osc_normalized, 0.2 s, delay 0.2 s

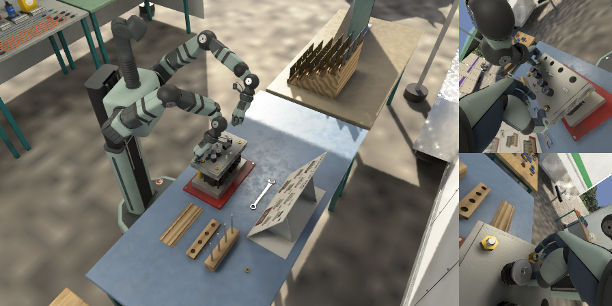R 419 -132 196, 0 0 -100, -69 -73 0, 14, tips 13 21 90, 14 59 91, 5 37 62, -9 33 55. L 522 70 281, 0 0 -100, 21 98 0, 15, tips 14 -20 91, 14 -58 91, 5 -37 63, -8 -34 55. Base. Camera 885 -1115 1428, -22 64 -74, 95 31 -1

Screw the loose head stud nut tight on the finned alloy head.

[-0.003, 0.002, 0.000, 0.002, -0.002, 0.512, 0.63, 0.000, 0.000, 0.000, 0.000, 0.000, 0.000, 0.000, 0.000, 0.000, 0.000, 0.000, 0.000, 0.000, 0.000, 0.000, 0.000, 0.000, 0.000, 0.64, 0.000, 0.000, 0.000, 0.000, 0.000, 0.000, 0.000, 0.000, 0.000, 0.000, 0.000, 0.000, 0.000, 0.000, 0.000]
